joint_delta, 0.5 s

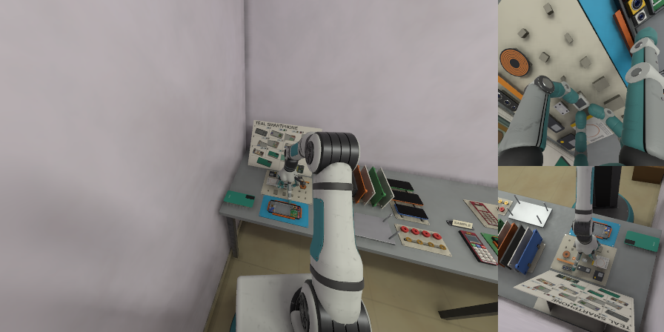R joints 5 43 91 0 45 -78, 645 -50 20, 0 0 -100, 29 96 0, 23, tips 0 -20 133, 107 -35 134, 12 16 133, -12 16 133, -107 -35 135. Torso joints 632. Base. Camera 26 184 780, 73 -2 -69, -3 -100 0

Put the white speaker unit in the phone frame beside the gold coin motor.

R437407663500430563485t500502498i500500500m499499499r501499499l499500500
